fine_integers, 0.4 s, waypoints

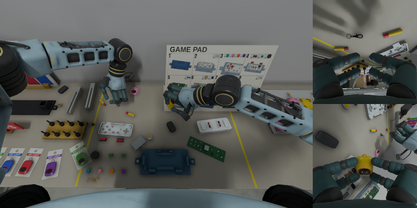R 424 -50 878, 30 64 -71, 30 64 71, 22, tips 19 -20 108, 19 19 107, -19 18 106, -19 -18 107. L 455 190 842, -36 29 -89, -70 -71 5, 17, tips 18 17 109, 19 -17 109, -19 -17 109, -19 17 109. Base. Head 0 56. Camera 124 -1 1319, 56 0 -83, 0 -100 0
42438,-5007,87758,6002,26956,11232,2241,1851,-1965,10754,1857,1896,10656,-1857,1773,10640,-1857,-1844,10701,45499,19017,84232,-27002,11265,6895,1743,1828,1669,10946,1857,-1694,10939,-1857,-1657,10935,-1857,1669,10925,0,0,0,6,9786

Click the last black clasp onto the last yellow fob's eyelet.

42501,-4925,87786,6090,27001,11154,754,1851,-1098,10275,1857,310,9182,-1857,527,9844,-1857,-397,9675,47047,18537,84559,-30515,828,3838,1690,1830,1632,10962,1857,-1626,10903,-1857,-1651,10944,-1857,1661,10934,1,-7,-2,-10,9774
